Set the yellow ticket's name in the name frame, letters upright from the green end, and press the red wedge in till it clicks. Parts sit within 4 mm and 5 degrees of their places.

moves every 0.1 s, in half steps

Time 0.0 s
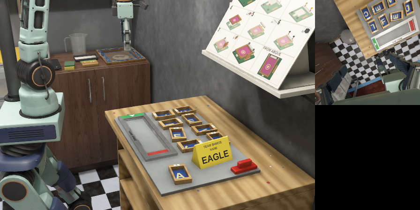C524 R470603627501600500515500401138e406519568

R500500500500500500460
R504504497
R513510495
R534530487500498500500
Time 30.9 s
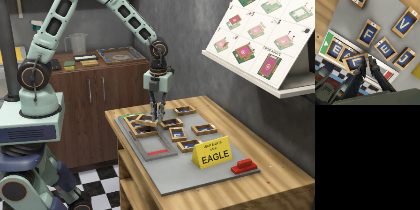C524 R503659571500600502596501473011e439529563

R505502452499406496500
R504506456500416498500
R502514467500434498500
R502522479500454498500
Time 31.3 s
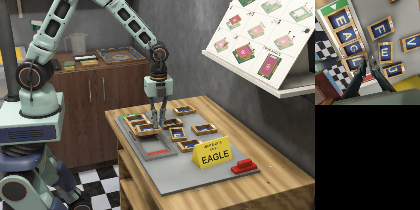C524 R504660563501600502597499524011e440530556

R500522490500476498500
R499514496
R500506498498498500500
hold
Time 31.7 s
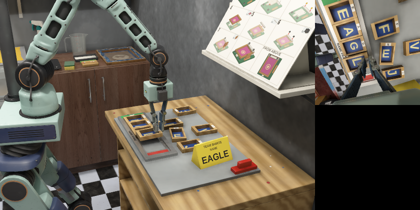C524 R504663562501600501594498535011e442531554

R500502500500500500500
hold
R500500500
hold
hold
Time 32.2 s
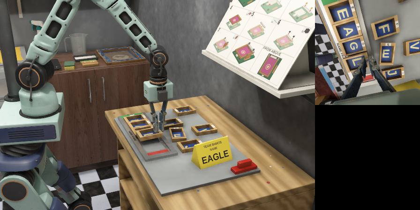C524 R504664562501600501594498535011e442531554

R500500500498500500500
R500502502496500503500
R500504502
R500504500498500502500
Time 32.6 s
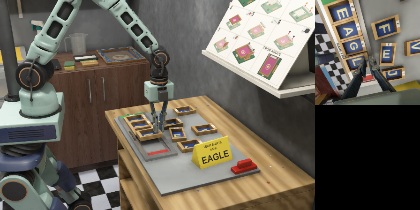C524 R504664562500600500594500535011e443532555

R500508500
R500514502
R498518502
R498516502
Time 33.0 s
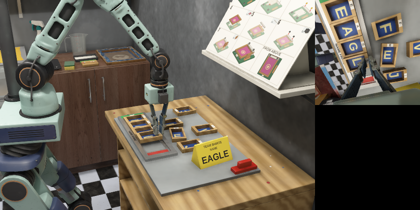C524 R504667562499600499594501535011e445533556

R498512502
R498508502
R500506500
R500506500
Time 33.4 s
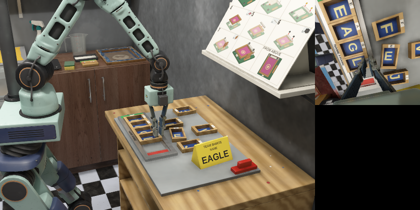C524 R504669563499600499594501535011e446534556

hold
hold
R500502500500500500511
hold
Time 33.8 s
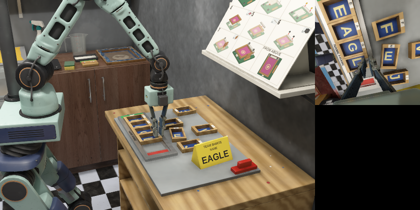C524 R504669563500600499594501535014e446534556

hold
hold
hold
hold
R500486500500500500540
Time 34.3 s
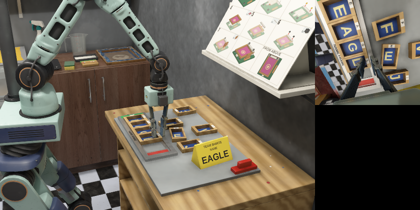C524 R504669563500600499594501535022e447534556

R500472500500500500540
R500460500500502500540
R502458502500506500540
R509470502500522500540
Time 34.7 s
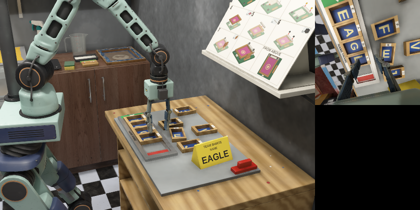C524 R504662563500600499594500533061e442531556

R517486505500544500536
R526496507500570500500
R532500508498590500500
R534500510500598500500
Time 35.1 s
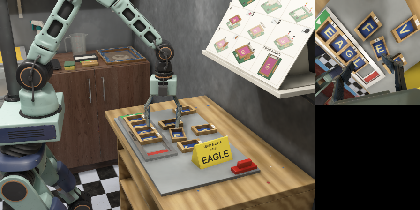C524 R509660564499600499599501485097e444532559

R536500509500600498500
R536500509500600498500
R536500509500600500500e519518537
R534504510500598500500
